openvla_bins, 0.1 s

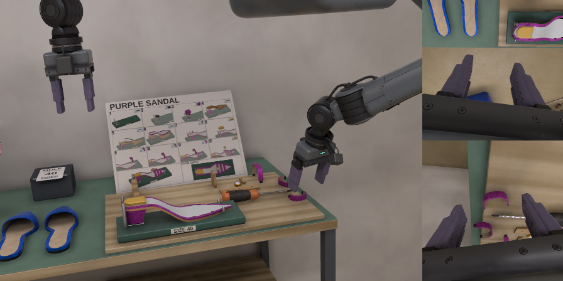R 253 109 1228, -10 84 53, -86 19 -47, 82. L -304 -77 1037, 7 96 26, 100 -7 2, 56. Base. Camera 504, -7 -96 -25

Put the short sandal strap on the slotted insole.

127 134 132 128 130 128 163 128 128 128 128 128 128 152 128 128 128
